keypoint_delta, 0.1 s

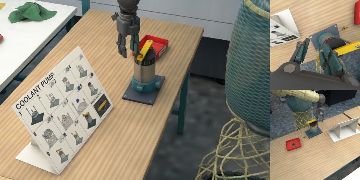R -23 898 1436, 0 100 0, 86 0 52, 43. Camera 1131, 0 61 79, 100 0 0

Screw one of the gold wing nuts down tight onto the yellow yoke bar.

R519500505499500492501500506
